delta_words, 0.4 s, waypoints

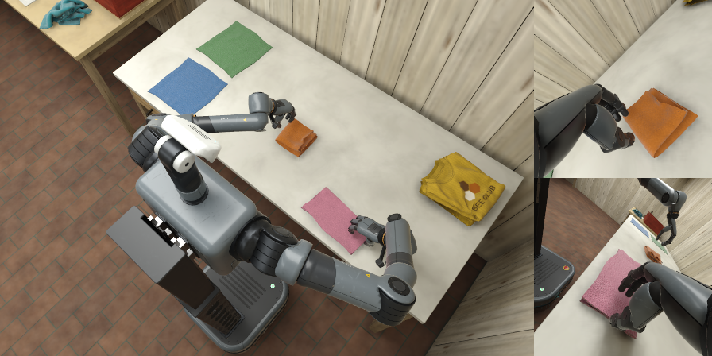R 278 1390 438, -6 99 8, -67 -10 74, 43, tips 17 17 124, 26 76 124, 6 77 124, -15 77 121. L 12 1328 901, -1 100 0, -78 -1 -62, 32, tips 17 -22 124, 26 -70 125, 6 -71 124, -15 -71 121. Base. Camera 2230, -4 90 44, 100 4 0

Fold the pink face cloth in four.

R right 1 down 18 near 1 tipaway 0t500500500i500500500m500501500r499501500 L right 0 open 1t500500500i500500500m500499501r500500500 B500500500
